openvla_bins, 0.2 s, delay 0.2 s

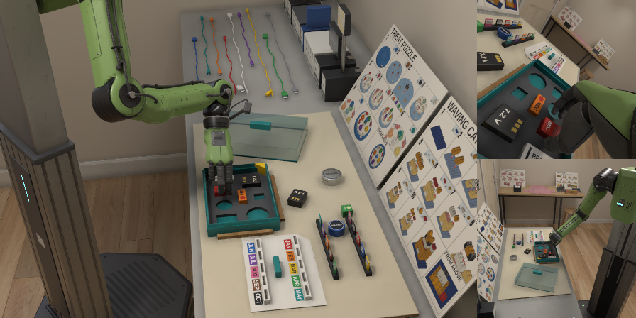R -38 61 1573, -3 86 50, 8 50 -86, 41, tips 15 19 125, 24 75 126, 6 75 126, -10 40 66. Base. Camera 1789, -5 -83 -55

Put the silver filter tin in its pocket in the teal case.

158 119 129 129 110 119 167 128 128 128 128 128 128 128 128 128 128 128 128 128 128 128
